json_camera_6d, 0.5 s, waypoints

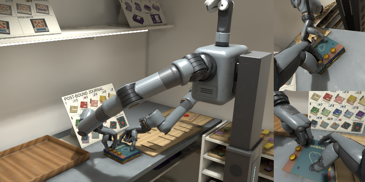R -58 290 1762, -39 91 -13, -66 -18 73, 55, tips 19 -3 123, 28 93 125, 6 44 74, -13 41 65. L -136 295 1721, 3 95 31, -80 20 -56, 9, tips 20 -32 123, 24 -57 125, 6 -58 123, -13 -41 58. Base. Camera 806, 3 -96 -27
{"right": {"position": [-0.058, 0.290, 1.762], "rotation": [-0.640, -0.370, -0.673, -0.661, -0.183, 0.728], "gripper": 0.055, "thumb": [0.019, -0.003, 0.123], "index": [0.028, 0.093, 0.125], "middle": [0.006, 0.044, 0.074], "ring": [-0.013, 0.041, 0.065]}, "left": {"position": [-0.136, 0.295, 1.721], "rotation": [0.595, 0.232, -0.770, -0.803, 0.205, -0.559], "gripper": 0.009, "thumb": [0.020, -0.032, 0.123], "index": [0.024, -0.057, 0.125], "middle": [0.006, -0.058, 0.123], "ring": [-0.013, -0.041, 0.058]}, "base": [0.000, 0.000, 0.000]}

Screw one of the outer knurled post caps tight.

{"right": {"position": [-0.059, 0.297, 1.767], "rotation": [-0.647, -0.364, -0.670, -0.656, -0.183, 0.733], "gripper": 0.052, "thumb": [0.016, -0.001, 0.124], "index": [0.027, 0.093, 0.125], "middle": [0.006, 0.044, 0.074], "ring": [-0.013, 0.040, 0.065]}, "left": {"position": [-0.138, 0.304, 1.720], "rotation": [0.464, 0.242, -0.852, -0.886, 0.151, -0.439], "gripper": 0.013, "thumb": [0.020, -0.031, 0.122], "index": [0.024, -0.060, 0.125], "middle": [0.006, -0.061, 0.123], "ring": [-0.013, -0.040, 0.059]}, "base": [0.000, 0.000, 0.001]}
